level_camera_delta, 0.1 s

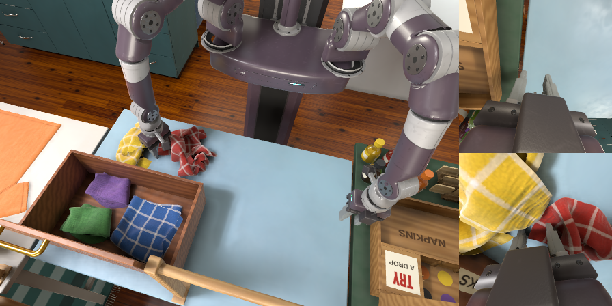R -238 844 560, 1 100 2, 68 -2 74, 42. L 363 780 287, -10 100 2, -96 -10 27, 36. Base. Camera 1657, 1 84 55, 100 -1 0

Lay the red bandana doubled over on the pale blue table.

R500502501500500500499 L500500500 B500500500
